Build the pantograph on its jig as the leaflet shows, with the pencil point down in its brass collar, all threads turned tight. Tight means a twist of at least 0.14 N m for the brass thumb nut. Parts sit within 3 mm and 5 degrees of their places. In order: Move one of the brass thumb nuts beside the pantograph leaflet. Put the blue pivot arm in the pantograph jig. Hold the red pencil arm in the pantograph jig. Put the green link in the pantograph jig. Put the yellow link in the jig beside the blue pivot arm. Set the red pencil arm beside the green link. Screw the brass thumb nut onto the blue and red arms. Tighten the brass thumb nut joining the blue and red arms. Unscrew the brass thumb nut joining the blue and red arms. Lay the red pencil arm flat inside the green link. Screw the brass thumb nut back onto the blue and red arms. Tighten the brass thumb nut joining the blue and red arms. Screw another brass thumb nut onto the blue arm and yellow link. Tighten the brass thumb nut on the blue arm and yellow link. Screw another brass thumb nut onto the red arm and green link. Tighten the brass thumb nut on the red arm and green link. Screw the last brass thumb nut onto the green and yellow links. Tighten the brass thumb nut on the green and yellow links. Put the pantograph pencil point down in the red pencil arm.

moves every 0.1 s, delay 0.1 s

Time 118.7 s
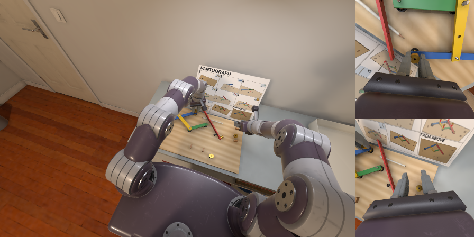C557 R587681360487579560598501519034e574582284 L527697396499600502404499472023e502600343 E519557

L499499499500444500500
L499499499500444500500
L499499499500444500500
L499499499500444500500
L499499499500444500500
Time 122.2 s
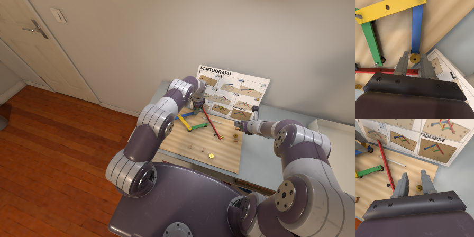C557 R587681360487579560598501519034e574582284 L527697395500600501491499600033e502600343 E519557

L500499500501556500500
L500499499501556500500
L499499499500556500500
L499499499500556500500
L499499499500556500500
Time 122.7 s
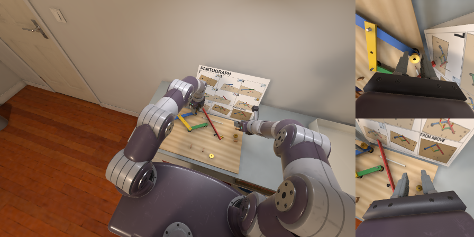C557 R587681360487579560598501519034e574582284 L527697396499600501580500560033e502600344 E519557

L499499499501556500500
L499499499501553500500
L500499499500537500500
L500499499500520500467
L499499499500508500500
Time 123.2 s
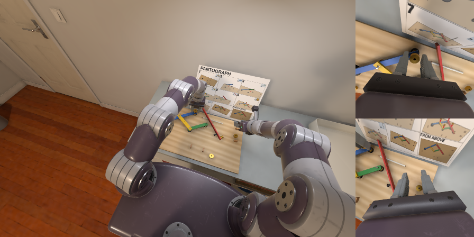C557 R587681360487579560598501519034e574582284 L527697396499600501598501481033e502600343 E519557

hold
hold
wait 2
L499499499500478500500
L499498499500455500500
L500498500500445500500
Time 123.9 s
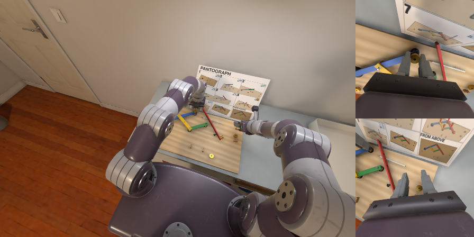C557 R587681360487579560598501519034e574582284 L527698395499600501599501488024e502600343 E519557

L500499499500444500500
L499499499500444500500
L499499499500444500500
L499499499500444500500
L499499499500444500500
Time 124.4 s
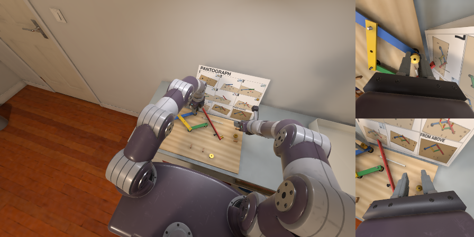C557 R587681360487579560598501519034e574582284 L527697395499600502563499577023e502600343 E519557

L499498499500444500500
L500499499500444500500
L500499499500444500500
L499499499500444500500
L499498499500444499500
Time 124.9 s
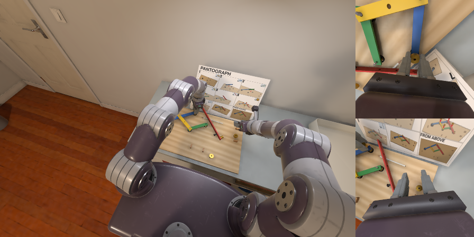C557 R587681360487579560598501519034e574582284 L527697395499600502468498595023e502600343 E519557

L499498499500444500500
L499499499500443500500
L499499499500443500500
L499499499500444500500
L500499499500444500500
